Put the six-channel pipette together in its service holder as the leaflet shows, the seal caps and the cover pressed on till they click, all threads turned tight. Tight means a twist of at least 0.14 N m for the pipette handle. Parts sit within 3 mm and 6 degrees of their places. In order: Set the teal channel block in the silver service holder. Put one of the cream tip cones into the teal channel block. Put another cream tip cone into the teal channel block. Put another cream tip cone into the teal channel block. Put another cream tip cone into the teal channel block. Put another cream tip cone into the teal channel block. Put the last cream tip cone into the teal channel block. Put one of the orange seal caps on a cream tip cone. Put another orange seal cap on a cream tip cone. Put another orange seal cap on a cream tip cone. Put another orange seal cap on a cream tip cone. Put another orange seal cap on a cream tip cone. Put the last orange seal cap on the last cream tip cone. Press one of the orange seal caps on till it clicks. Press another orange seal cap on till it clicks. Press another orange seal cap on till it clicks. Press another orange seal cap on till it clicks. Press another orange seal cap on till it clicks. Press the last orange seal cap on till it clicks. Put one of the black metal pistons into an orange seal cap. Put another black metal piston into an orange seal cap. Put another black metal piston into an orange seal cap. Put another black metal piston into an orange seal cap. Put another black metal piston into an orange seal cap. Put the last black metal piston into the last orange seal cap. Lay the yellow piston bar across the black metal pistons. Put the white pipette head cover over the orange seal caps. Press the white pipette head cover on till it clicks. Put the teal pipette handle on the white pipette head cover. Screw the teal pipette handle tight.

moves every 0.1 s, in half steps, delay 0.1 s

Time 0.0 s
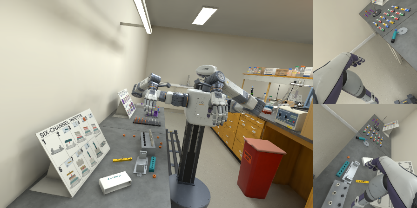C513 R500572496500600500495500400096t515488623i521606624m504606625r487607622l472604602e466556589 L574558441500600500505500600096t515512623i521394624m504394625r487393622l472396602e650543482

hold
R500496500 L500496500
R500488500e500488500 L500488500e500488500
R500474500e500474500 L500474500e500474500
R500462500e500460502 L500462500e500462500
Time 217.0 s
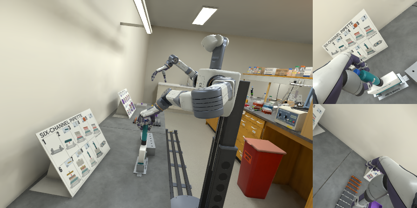C513 R509530608500600500400500500096t515488623i521606624m504606625r487607622l472604602e599514646 L492587459498600502600502496025t515474624i524435626m506434625r490460566l479461559e542526377

Lt500495499i499504499m500501499
Lt501487497i499507498m500503498r500500498l500499498
Lt501489498i499506499m500502499r500500497l501500497
L502500500500510500500t501488497i499507498m500504498r500500497l501500497
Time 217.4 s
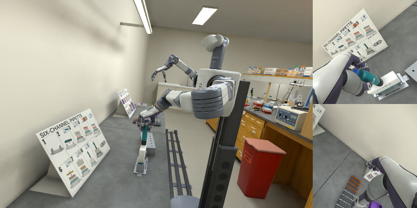C513 R509530608500600500400500500096t515488623i521606624m504606625r487607622l472604602e599514646 L492587459498600502600502496023t515474624i524435625m506436625r490460565l479461559e542527377

L502502500500548498500r500500497l501500497
L500502500500584498500r500500497e555468465
L500502498500592500500t501488497r500500497l500500498
L500500498502584500500t501486497i499508498m499505499r500500497l500500498e527466484
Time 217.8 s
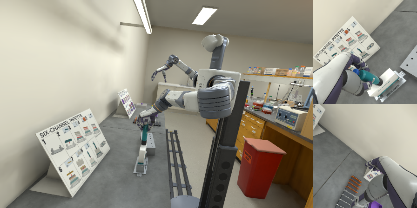C513 R509530608500600500400500500096t515488623i521606624m504606625r487607622l472604602e599514646 L493587459500600501591501459022t515473624i524436625m506436624r491460561l479461555e550522373

Re498504500 L500502498502580500500t501485496i499509498m499506499l500499498e508458495
L496502498502574500500t501484495r499499498l500499498
L496502498500570500500t501484496i498510497m500506498
L498502498500568500500t501485496r500499499l500499499
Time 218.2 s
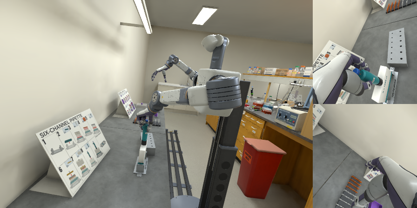C513 R509530608500600500400500500096t515488623i521606624m504606625r487607622l472604602e599515646 L493587459500600502562502422021t515472624i525435626m506436625r490460558l479460552e551516372

L500502498500574500500
L500502498500582500500r500499499l500499499
L500502500500590500500e448512532
L498502500500600500500
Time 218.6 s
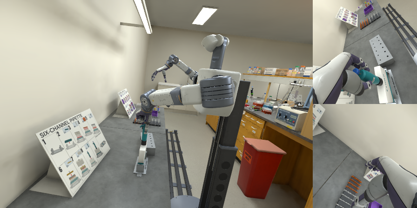C513 R509530608500600500400500500096t515488623i521606624m504606625r487607622l472604602e599515646 L492587459501600502516502401021t516472624i524435626m506436625r490459557l478459551e545517375

L498502500500610500500t500485496r500499499
L500502500500614500500e417506565
Re500496498 L500502500500616500500
L498500500498616500500
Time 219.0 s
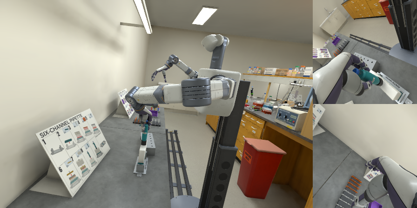C513 R509530608500600500400500500096t515488623i521606624m504606625r487607622l472604602e599515646 L492587459502600501438502422021t515472624i524436626m506436625r490458556l478459551e527519389

L498500502498618500500
L500502500498618500500e440494577
L500500500498608500500t500488497i499507498m500505498
L500498500498570500500t500496499i500502499m500502499
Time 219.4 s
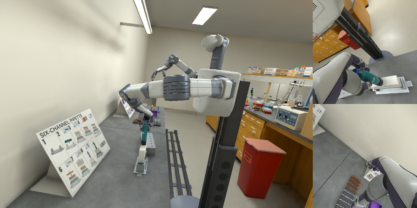C513 R509530608500600500400500500096t515488623i521606624m504606625r487607622l472604602e599514646 L492587459502600500402502482021t515472624i524436625m506436625r490458556l478459551e517520400

L500494500t500501500i500499500m500499500
L500478498500498500500t500503500i500497500m500497500
L500460498500480500500t500504500i500496500m500495500
L500452500500442500500t500503500e525474464
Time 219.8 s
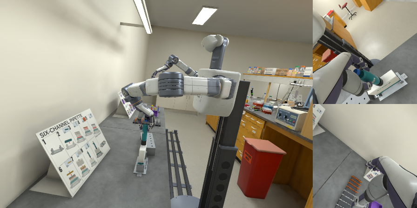C513 R509530608500600500400500500096t515488623i521606624m504606625r487607622l472604602e599514646 L492586459502600498401502511026t515474624i524434626m506434625r490458556l478459551e514518405

Re500500500 L500456500500402500500i500497500r500501502l500501501e543480440
L500472498500384500500r500503503l501502503e558490425
L502488496500384500500r500501505l500502505e566502422
L502498496502386500500m500499500r500501504e574502424
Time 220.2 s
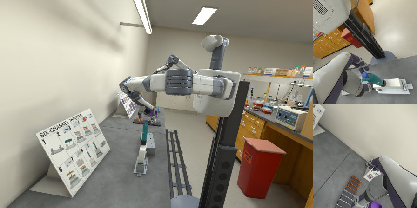C513 R509530608500600500400500500096t515488623i521606624m504606625r487607622l472604602e600514646 L492577459502600499410502457032t515477624i524430626m506430625r490459558l478460552e521515395

L502500498502388500500l500500502
L500500500502388500500r500500502l501500502
L500500502500390502500r500500502e585492439
L502500500500398502500r500500502l500500502
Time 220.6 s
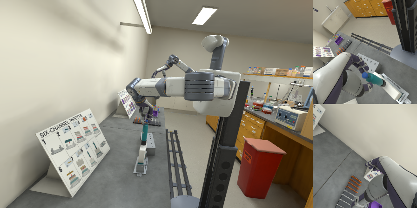C513 R509530608500600500400500500096t515488623i521606624m504606625r487607622l472604602e599514646 L492577459502600501467501406033t515477624i524429626m506429625r490460562l478461556e536515381

L502500500502406502500r500500502l500500502e562478467
L502502500502414500500r500500502
L502500502500422500500l500500501
L502500502500428500500r500500501
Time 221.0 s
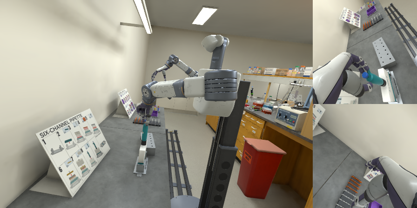C513 R509530608500600500400500500096t515488623i521606624m504606625r487607622l472604602e600514646 L492577458501600502533501406033t515477624i524429626m506429625r491460565l479461559e549511373

L500500502500428500500e517514489
L500500502500422500500e506536494
L500500500500420500500e492546501
Re496506502 L498506500500412502500e473552510
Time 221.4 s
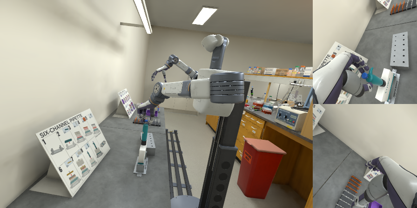C513 R509530608500600500400500500096t515488623i521606624m504606625r487607622l472604602e600514646 L493577459500600502575501434033t515477624i524429626m506429625r491460566l478461559e552514372

L498518500500400502500e444556531
L498534502500414502500t500495500i499506500m501504500
L498550502500454502500
L498548500i500506500m500504500
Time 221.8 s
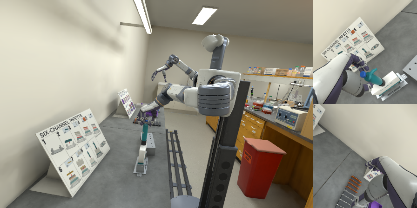C513 R509530608500600500400500500096t515488623i521606624m504606625r487607622l472604602e599514646 L493581459498600502599502490031t515476624i524431626m506430625r491460566l478461559e544524376

L500530498t500496500i500506500m500504500
L500512498t500501500i500501499m500504500
Lt500499500i500503499m500499500
Lt500492498i499505498m500501499
